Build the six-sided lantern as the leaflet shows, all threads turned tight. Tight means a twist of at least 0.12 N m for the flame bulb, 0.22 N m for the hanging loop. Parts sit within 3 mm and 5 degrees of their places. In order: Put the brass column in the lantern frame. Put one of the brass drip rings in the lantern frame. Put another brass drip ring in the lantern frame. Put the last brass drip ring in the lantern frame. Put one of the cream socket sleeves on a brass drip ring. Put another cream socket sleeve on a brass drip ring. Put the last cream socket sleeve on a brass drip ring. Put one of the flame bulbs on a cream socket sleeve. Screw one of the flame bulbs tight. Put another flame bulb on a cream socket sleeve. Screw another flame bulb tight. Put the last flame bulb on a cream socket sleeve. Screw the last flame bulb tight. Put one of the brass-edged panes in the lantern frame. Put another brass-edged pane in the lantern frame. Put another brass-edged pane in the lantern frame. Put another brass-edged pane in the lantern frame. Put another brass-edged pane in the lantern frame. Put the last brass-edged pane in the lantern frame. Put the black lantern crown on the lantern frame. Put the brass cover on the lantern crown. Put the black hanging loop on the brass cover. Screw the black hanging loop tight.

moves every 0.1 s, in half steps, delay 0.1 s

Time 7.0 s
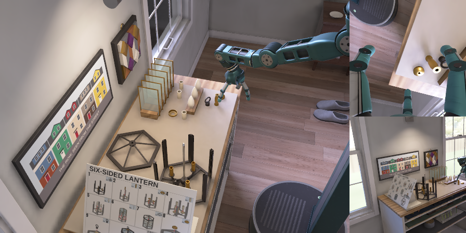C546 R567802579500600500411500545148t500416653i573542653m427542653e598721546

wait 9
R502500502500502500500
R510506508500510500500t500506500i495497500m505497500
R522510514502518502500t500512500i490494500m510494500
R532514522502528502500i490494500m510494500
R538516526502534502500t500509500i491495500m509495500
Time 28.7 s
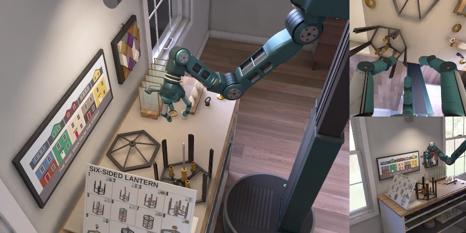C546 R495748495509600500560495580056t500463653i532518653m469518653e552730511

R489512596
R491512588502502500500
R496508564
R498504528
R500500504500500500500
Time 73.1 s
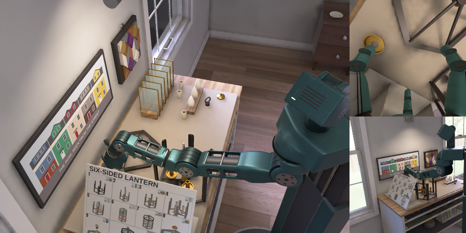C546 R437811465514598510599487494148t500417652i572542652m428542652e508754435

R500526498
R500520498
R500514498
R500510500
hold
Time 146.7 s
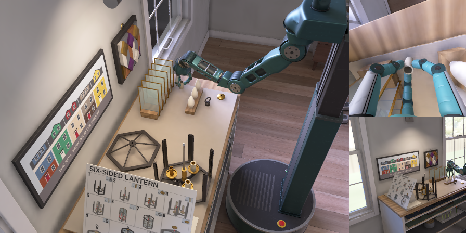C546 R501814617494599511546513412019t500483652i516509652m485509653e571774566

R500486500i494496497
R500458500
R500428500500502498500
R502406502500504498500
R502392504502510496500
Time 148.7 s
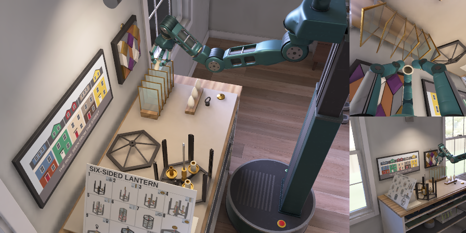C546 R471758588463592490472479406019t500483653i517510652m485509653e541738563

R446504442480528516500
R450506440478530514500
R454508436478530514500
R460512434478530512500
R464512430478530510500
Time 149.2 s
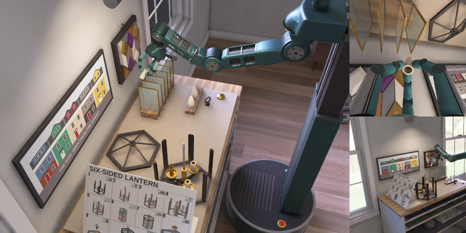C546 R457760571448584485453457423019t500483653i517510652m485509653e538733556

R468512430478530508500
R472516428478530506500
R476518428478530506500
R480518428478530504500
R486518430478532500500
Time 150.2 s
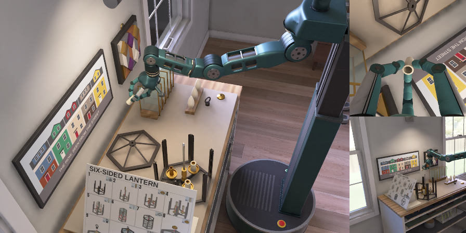C546 R448768537436576489428436475019t500483653i517510652m485509653e535730540

hold
hold
hold
R502506472492514498500
R504512444484528496500
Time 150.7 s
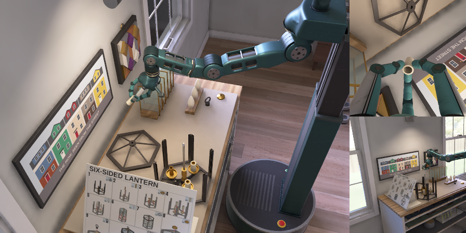C546 R448769535436576489426436479019t500483653i517510652m485509653e535730539

R508514430482532494500
R510512432482532492500
R514510436484534492500
R518508440484534490500
R520506440484532490500
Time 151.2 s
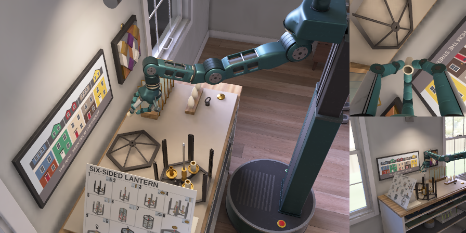C546 R451772517439580497421440513019t500483653i517510652m485509653e536729530

R520502442484534490500
R522498442486534490500
R522492444486534490500
R522488446486534490500t500507497i493495497m509494496
R524486446486534490500t500508496i492495496m509494495
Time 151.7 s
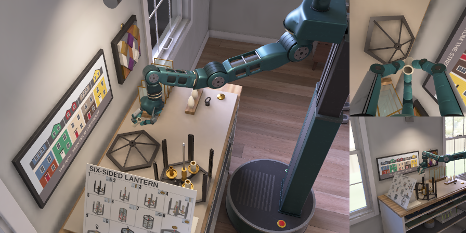C546 R456771502447585504426452546019t500483653i516510652m485509653e537727523

R526484448486534490500m509494495
R528482448486534488500i492495496m509494495
R530480448486532488500i492494496m510493495
R530478448486532488500
R532476450486534488500
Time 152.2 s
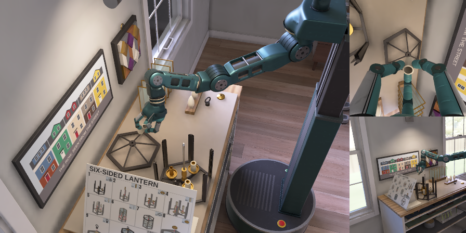C546 R464767487458591507440466573019t500483652i517510652m485509652e538726516

R532476450486534486500
R534478450486532486500
R534478452488532486500i491494496m510493495
R536486454488532484500m510493495
R536490456486534484500m510493495
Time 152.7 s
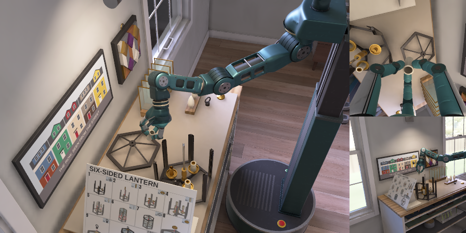C546 R474761474473596507462483591019t500483652i516509652m485509652e540725510

R538498460488534484500t500507497i493495496m508494495
R536506464490532482500t500506498i494496497m507495496
R536516466490532482500i494496497m507495496
R534526470492532482500i494496497m507495496
R532538474492532484500t500506497i494496497m507495496
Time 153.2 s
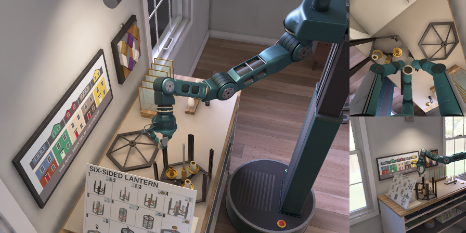C546 R484764464490599503491496600019t500483653i516510652m485509652e543730506

R530546480494532484500
R524552486496524488500
R514550492498516492500
R506544496
R502534500
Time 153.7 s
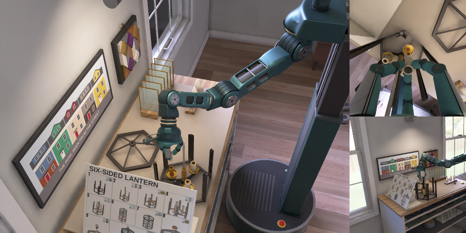C546 R489777460500600500510500599019t500483652i517510652m485509652e547739506

R500520502
R500506502
hold
hold
R502520500496500500500
R502540500
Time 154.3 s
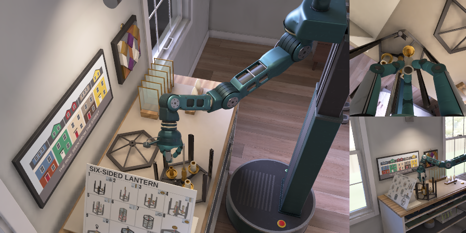C546 R489779460500600500510500600019t500483652i517510652m485509652e548741506

R500542502496502500500
R500530502
R500522502
R500518500
R500512500
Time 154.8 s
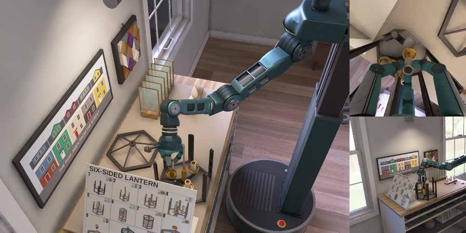C546 R489789460500600497511503599019t500483652i517510652m485509652e549745508

R502508500
R500504498
hold
hold
hold
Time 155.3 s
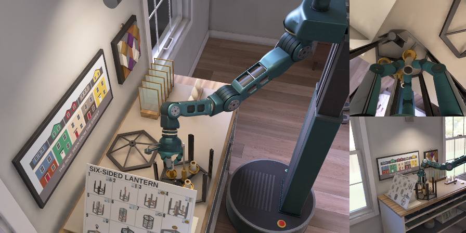C546 R489790460500600497511503599019t500483652i517510652m485509652e549746508

R500518504502498500500
R502534506
R502538506
R502538504i493495497m508495497
R500534500m507495497
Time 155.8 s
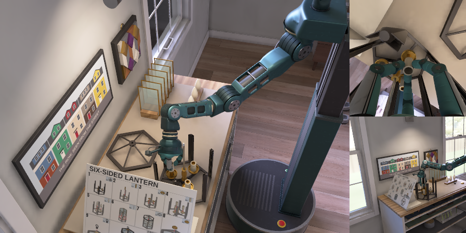C546 R490796461500600498510502600019t500484652i517510652m484509652e550747508

R498522500m507495497
R500512500m507495497
R502506500m508495497
hold
hold
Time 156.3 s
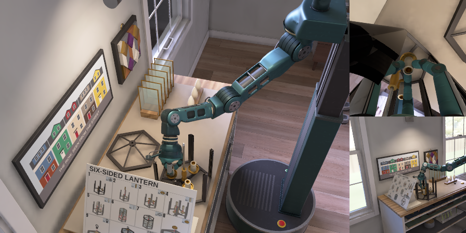C546 R490801461500600498510502600019t500484652i517510652m484509653e550748508

hold
Rt500503499i496498498m504497498
Rt500499500i499500500m501500500
Ri501501500m499500500
Rt500498500i502501500m498501500
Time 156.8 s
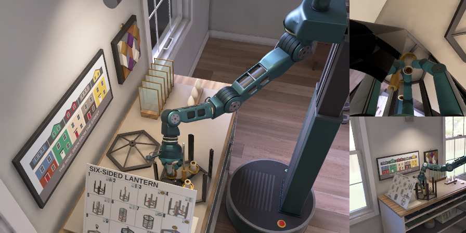C546 R490801461500600498510502600021t500482652i517510652m484509653e551748508

Rt500498500i502501500
Rt500497500i502501500m497501500
Rt500497500i502501500m497502500
Rt500497500i501500500
hold
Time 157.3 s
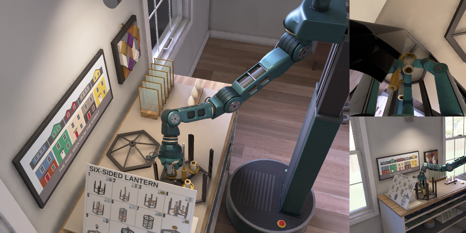C546 R490801461500600498510502600028t500478652i520511652m480511653e551748508

hold
R500486500m500500499
R500460500
R498430500
R500408502
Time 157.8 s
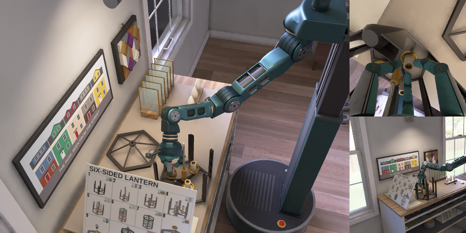C546 R489793461500600498510502600029t500477652i520511652m480512652e550746508

R500396504
R500392508498502498500
R500404528496506496500
R496426562494514492500
R491454590494520490500
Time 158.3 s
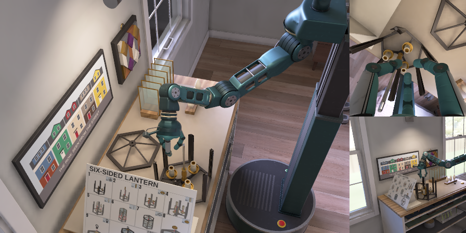C546 R489767467502600495515505599029t500477652i520511652m480512652e545740511

R491478604496522488500
R491496608500522488500
R491506608502522492500
R493512608502524492500
R495514608502524494500
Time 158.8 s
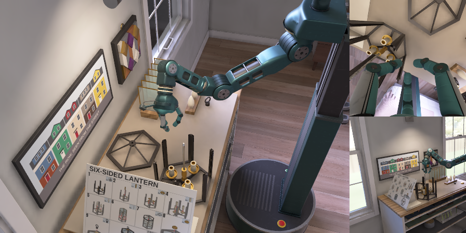C546 R488765496509599492536504593029t500477652i520511652m480512652e543746527

R497514608502524494500
R499516608504526496500
R501516608504526496500
R505516606504526496500
R507516606504526498500
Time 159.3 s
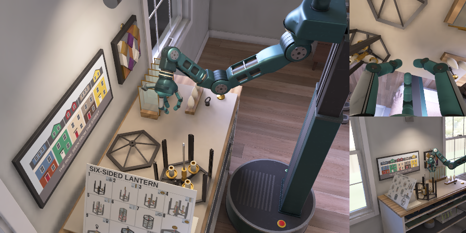C546 R489770525511599492557500582029t500477652i520511652m480512652e545752543

R509516606504528500500
R511514608504528500500
R515514606504528500500
R521512606506528500500
R525510604506528502500
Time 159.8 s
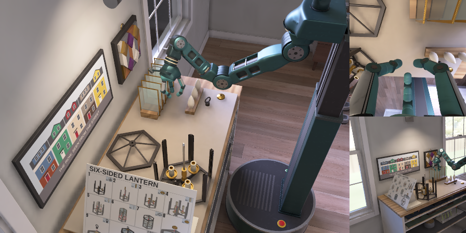C546 R493773554509599493577498564029t500477652i520511652m480512652e551758558

R527510602506528502500
R531512602506528502500
R537512600506530502500
R541514598506530502500
R547520594506528502500
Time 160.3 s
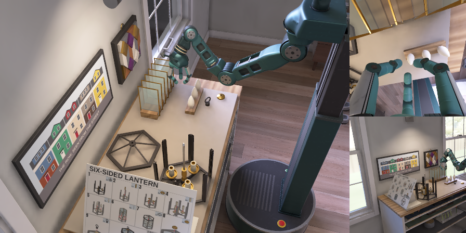C546 R503777582505600495591497540029t500477652i520511652m480512652e560763570

R553526588506528502500
R560534580506528500500
R564542572504528498500
R558546556502524498500
R548546538500518498500
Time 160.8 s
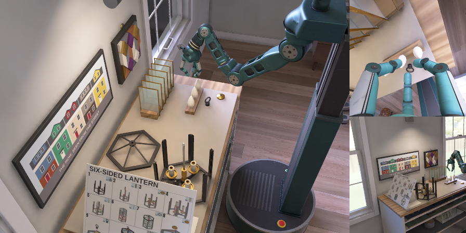C546 R521788603504600498599497514029t500477652i520511652m480512652e574772576

R532542522500510498500
R516536510
R506524502
R500510500
R500502500500502500500
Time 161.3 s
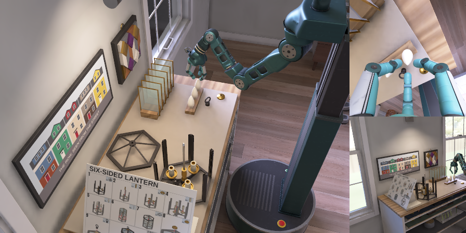C546 R524794605504600497599496511029t500477652i520511652m480512652e579775574

hold
hold
R498516500t500494500i505503500m495503500
R498534502t500490500i508505500m492505500
R500542502500498498500
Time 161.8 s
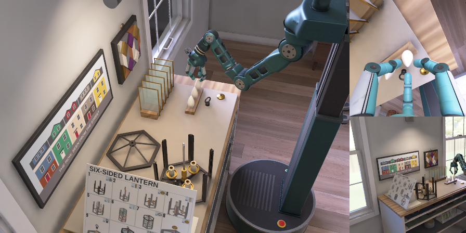C546 R524799605505600497599496511041t500470652i525514652m475514652e580777573

R500540502t500495500
R500542500500500500500
R500540500
R500532500
R500522500
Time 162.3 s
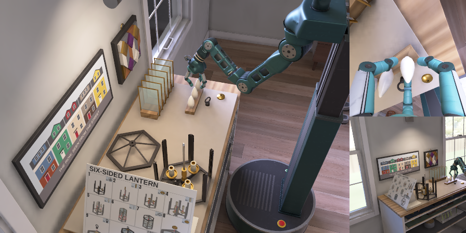C546 R524808606505600497599495511048t500467652i528516652m472516652e584779571

R500512500
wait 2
Rt500503500i498499500m502499500
Rt500505500i496498500m504498500
hold
Rt500505500i496498500m504498500
